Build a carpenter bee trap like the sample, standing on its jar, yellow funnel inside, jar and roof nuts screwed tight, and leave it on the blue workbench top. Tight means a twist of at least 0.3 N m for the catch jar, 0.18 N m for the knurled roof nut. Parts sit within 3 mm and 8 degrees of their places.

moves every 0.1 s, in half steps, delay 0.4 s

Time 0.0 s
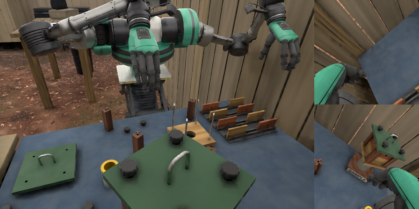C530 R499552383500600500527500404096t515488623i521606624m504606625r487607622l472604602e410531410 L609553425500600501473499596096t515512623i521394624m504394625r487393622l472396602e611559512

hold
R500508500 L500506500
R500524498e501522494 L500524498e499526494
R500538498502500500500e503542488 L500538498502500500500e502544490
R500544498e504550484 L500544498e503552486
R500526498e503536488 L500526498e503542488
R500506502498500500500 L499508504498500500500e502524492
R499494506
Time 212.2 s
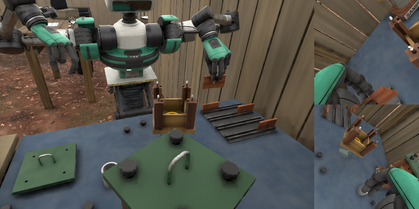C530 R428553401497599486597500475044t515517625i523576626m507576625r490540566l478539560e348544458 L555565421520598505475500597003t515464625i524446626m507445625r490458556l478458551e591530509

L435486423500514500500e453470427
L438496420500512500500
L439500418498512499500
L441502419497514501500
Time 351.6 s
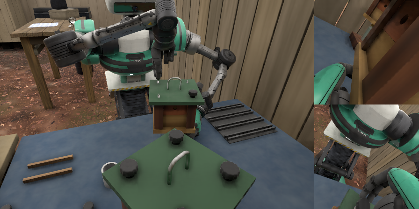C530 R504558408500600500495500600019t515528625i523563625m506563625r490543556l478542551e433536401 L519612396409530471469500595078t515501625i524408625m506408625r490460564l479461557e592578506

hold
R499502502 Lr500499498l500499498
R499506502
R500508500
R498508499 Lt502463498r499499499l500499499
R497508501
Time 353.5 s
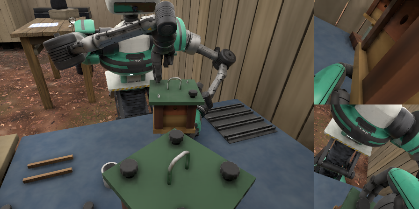C530 R504562408500600500495500600019t515528625i523563625m506563625r490543556l478542551e432538400 L519612396409530470469500595078t515501625i524409625m506408625r490458556l478458551e592578506

R500500500500606500500
R500500500501614498500e395490505
R502498501501616498500
R503498499501618498500e410462523
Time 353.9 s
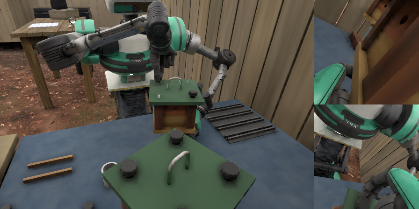C530 R504562408499600500522501598019t514529624i524562625m506563625r490543556l478542551e427539399 L519612396409530471469500595078t515502625i524409625m506408625r490458556l478458551e592578506

R503498499501616498500
R500500500501612498500
R499500502501608498500
R502500501501608498500
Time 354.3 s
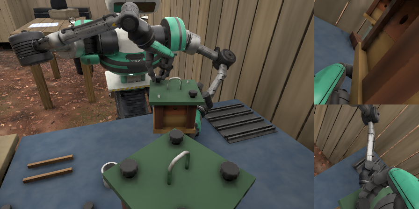C530 R504562408499600500587501548019t514529624i524562625m507563625r490543556l478542551e407537400 L519612396409530470469500595078t515501625i524408625m506408625r490458556l478458551e592578506

R502500501500610500500t504517495i498490497e531426521
R500500500500614500500
R500500500500616500500
R501500498499618502500e600434523
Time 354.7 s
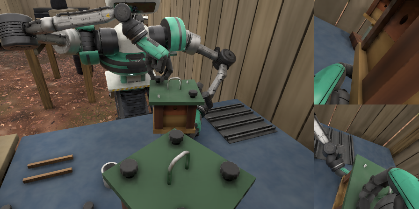C530 R504562408500600500595500469019t513529624i524562625m507563625r490543556l478542551e397526406 L519612396409530471469500595078t515501625i524408625m506408625r490458556l478458551e592578506

R501500498499618502500
R500500500499620502500e610458531
R497500501501620503500
R497500501501618503500e599470544
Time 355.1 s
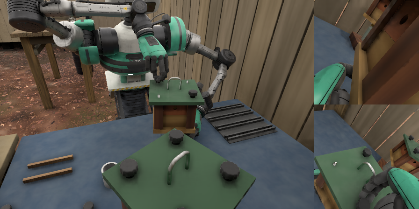C530 R504562408501600501541500409019t514529624i524562625m507563625r490543556l478542551e407512410 L519612396409530471469500595078t515501625i524408625m506408625r490458556l478458551e592578506

R499500502503616503500e590464558
R499500502501602503500t505518495e573474552
R499498502502582501500
R499498502502550501500
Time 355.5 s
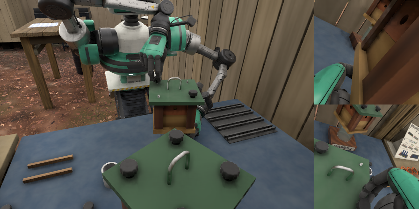C530 R504562408501600500457500410019t514528624i524562625m506563624r490543556l478542551e428503415 L519612396409530470469500595078t515501625i524408625m506408625r490458556l478458551e592578505

R499500502502520501500
hold
hold
R502500501502500501500
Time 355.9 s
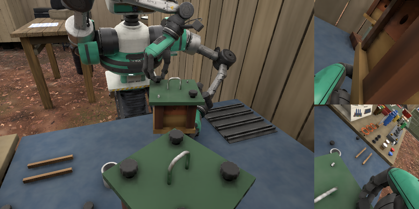C530 R504562407501600499410500457019t514528624i524562625m506563624r490543556l478542551e443498424 L519612396409530470469500595078t516501625i524408625m506408625r490458556l478458551e592578505

hold
Rt503512497i499494498m500496499
Rt501503500i500498500m500499500
R500500500500494500500t500499500i500501500m500501500
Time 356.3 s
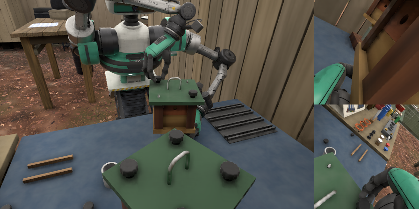C530 R504562408500600499408500461019t514528624i524562625m506563624r490543556l478542551e444498424 L519612396409530470469500595078t516501625i524408625m506408625r490458556l478458551e592578506

R500500500500470500500t500499500i500501500m500501500e487480515
R500500500500440500500t500498500i500502500m500502500
R497498501500410500500t500498500i500502500m500502500
R497500501500392500500t500496500i500506500m500505500r500499502l500499501
R498498499498386499500t500497500r500500504l501497503
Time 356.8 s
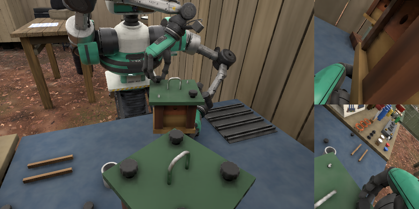C530 R504562408500600500409500459021t514527625i524563626m507564625r490543556l478542551e444498424 L519612396409530470469500595078t515501625i524408625m506408625r490458556l478458551e592578506

R498498499498384499500t501499500r500499504l501498505e398514470
R500498500500384500500r501497504
R500500500501384498500r500498504l500500502e392546464
R500500500501384498500r500499505l500500502
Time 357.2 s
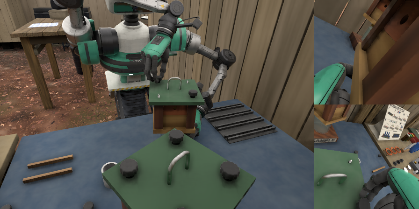C530 R504562408500600500448500415027t514525625i524566626m506567625r490543556l478541551e434495423 L519612396409530470469500595078t515501625i524408625m506408625r490458556l478458551e592578506

R500500500499384497500e407570469
R501500498501388498500l500500502
R501500498501392498500
R501500496501396498500l501500502e475570473
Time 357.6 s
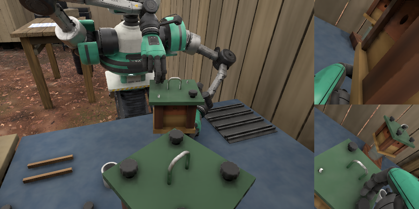C530 R504562407499600500531501405031t515523625i524570626m506570625r490540562l479539556e412501416 L519612396409530470469500595078t515501625i524408625m506408625r490458556l478458551e592578506

R501500498503400499500
R502500501503398499500
R502500501503392499500 Lt501464498m499519498r500499499
R502500501502388501500e572546469
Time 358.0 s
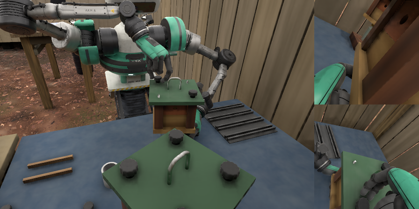C530 R504562408499600499591500459031t515523625i524570626m506570625r490540566l478539558e397516410 L519612396409530470469500595078t515501625i524408625m506408625r490458556l478458551e592578506

R502502501502384501500
R501500503502382501500e605522482
R501500504503382503500
R501500504501396503500e598498503
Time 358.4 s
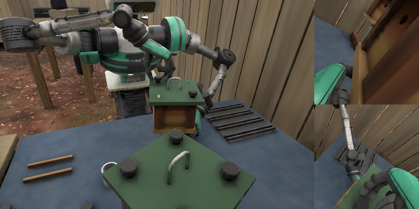C530 R504562407500600499594500534031t515523625i524570626m506570625r490540566l479539559e400530404 L519612396409530470469500595078t515501625i524408625m506408625r490458556l478458551e592578506

R501500504501416503500
R499498502501446503500
hold
hold
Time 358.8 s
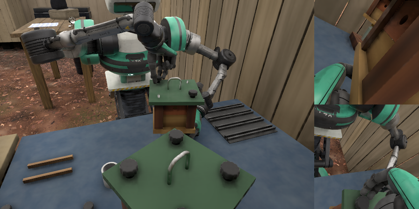C530 R504562407501600499536500593031t515523625i524570626m506570625r490540566l479539559e420535400 L519612396409530470469500595078t515501625i524408626m506408626r490457556l478458551e592578506

Rt500502500i500499500
R499500502t500507500i500494500m500495500
hold
R499500502t500506500i500494500
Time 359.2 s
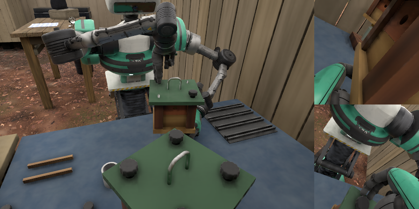C530 R505562408500600500495500600031t515523625i524570626m506570625r490540566l479539559e432535401 L519612396409530470469500595078t515501625i524408626m506408626r490457556l478458551e592578506

Rt500501499i500499499m500495500e497492501
hold
R500500500500504500500m500495500
R500500500500526500500t500507499i499497500m500499500
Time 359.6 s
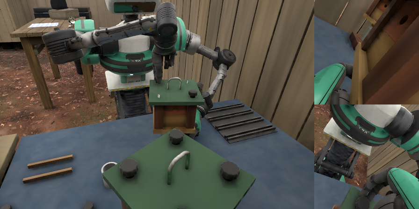C530 R504562408500600500495500600023t515528625i524566626m506566625r490540566l479539559e432535401 L519612396409530470469500595078t515501625i524408626m506408626r490457556l478458551e592578506

R500500500500552500500t501514497i499494499m500497498r500500498l500500498
R499498497500582500500t502520495i499491498m499494497r500500497e422494495
R499498497500606500500i499491497m499492496l501500497
R498498499501616498500i498490497r500500497e389484509
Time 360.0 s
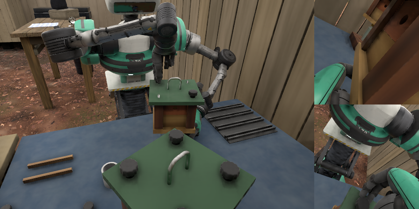C530 R504562408500600500496500600022t515527624i524565625m507563626r490540566l479539559e431534401 L519612396409530470469500595078t515501625i524408625m506408626r490457556l478458551e592578506

R500498500501616498500r500500497l501501498
R500498500501614498500r500500497l500500498e412458530
R500498500501612498500t504518494r500500497l500500498
R499498502501608498500
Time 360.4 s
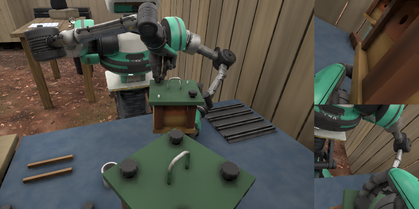C530 R504562408499600500550501586018t514530624i525565625m506562625r490540563l479539557e417533400 L519612396409530471469500595078t515501625i524409626m506408626r490457556l478458551e592578506

R501498503501604498500r500501497l500501498e477430539
R501498503500602500500
R499500502500602500500
R500500500500606500500r500501499l500501499e547422537
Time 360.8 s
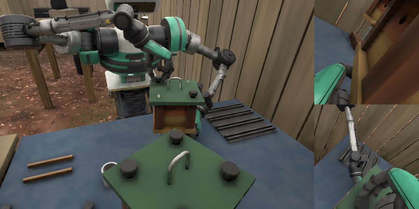C530 R504562407499600500598501520018t514530624i524564625m506562625r490540560l479539554e398525406 L519612396409530471469500595078t515501625i524408626m506408626r490457556l478458551e592578506

R500500500499610502500
R500500500499616502500e595424543
R502498501499618502500m500494498r499501499l500501499
R500500500499620502500e616470526
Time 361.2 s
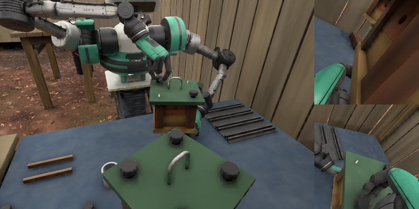C530 R504562408500600501585500447018t514530624i524564625m506562624r490541557l479540552e397510413 L519612396409530471469500595078t515501625i524408626m506408626r490457556l478458551e592578506

R500500500499620502500
R500500500501618504500
R502500501501618504500
R501500503501610503500
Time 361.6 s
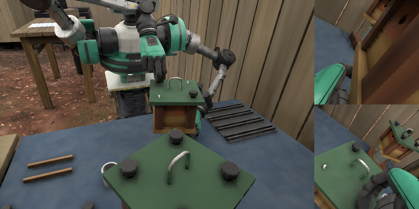C530 R504562408501600501518500402018t514530624i524564625m506562624r490542557l478541551e415495421 L519612396409530471469499595078t515501625i524408625m506408626r490457556l478458551e592578506

R501500503501590503500
R499500502503562503500e538526487
R501500503502532501500t506518494r500501500
R499500502502510501500
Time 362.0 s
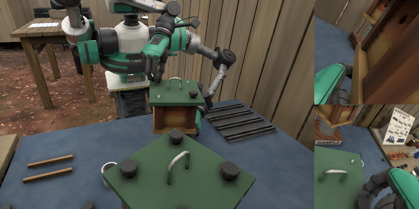C530 R504562408501600499437500423018t513530624i524564625m506562625r490542556l478542551e437494425 L519612396409530470469499595078t516501625i524408625m506408626r490457556l478458551e593578505

hold
hold
Rt503511497i499494498m500496498
R502500501500496500500t500502500i500499500m500499500
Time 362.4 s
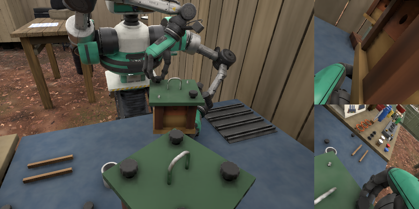C530 R504562408500600499408500460018t514530624i524564625m506562625r490542556l478542551e445498424 L519612396409530470469500595078t516501625i524408626m506408626r490457556l478458551e592578506

R500500500500474500500t500499500i500501500m500501500e491484514 Lt500465498
R500500500500446500500t500499500i500501500m500502500
R498500499500416500500t500499500i500502500m500503500
R499498497500396500500t500498500i500503500m500503500
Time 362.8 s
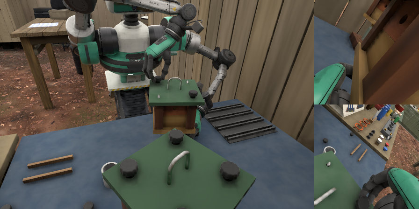C530 R504562408500600499408500461018t515530624i524565625m506562625r490543556l478542551e445499424 L519612396409530470469500595078t516501625i524408626m506408626r490457556l478458551e592578506

R499498497500386500500t500496500i500504500m500505500r500499502l500499502
R500500500500384500500t500496499i500502500r500497504l500499503e400510471
R499500502498382499500r500498506l501498506
R499500502499382497500t500499500m501501500r500499505l501499504e389542465
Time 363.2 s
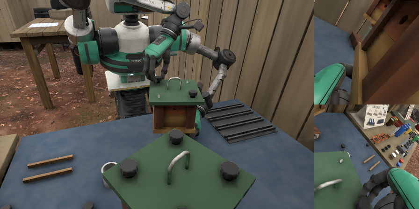C530 R504562408500600500428500430023t515527625i524566625m506565625r490543556l478542551e439496425 L519612396409530470469500595078t515501625i524408626m506408626r490457556l478458551e592578506

R500498500501384498500r500500504l500500503
R501498498500386500500t500501500l500500502e405566468
R501500498501388498500r500500502
R501500498501392498500r500500502
